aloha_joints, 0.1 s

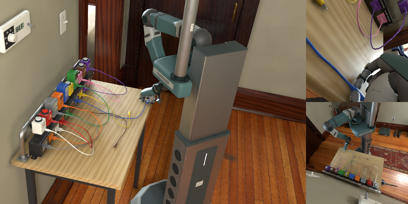R joints -12 85 130 -76 -31, 363 61 -2, 20 -27 -94, 80 60 0, 0, tips 18 36 105, 20 56 107, 7 44 65. Torso joints 857. Base. Camera -1180 1057 1216, 69 -46 -55, -49 -86 11
[-0.218, 1.482, 2.264, -1.334, -0.536, 0.00, 0.018, 0.036, 0.105, 0.020, 0.056, 0.107, 0.007, 0.044, 0.065, 0.857, 0.000, 0.000, 0.000]

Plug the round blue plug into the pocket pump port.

[-0.219, 1.483, 2.262, -1.331, -0.538, 0.00, 0.019, 0.045, 0.100, 0.021, 0.047, 0.102, 0.007, 0.045, 0.063, 0.857, 0.000, 0.000, 0.000]
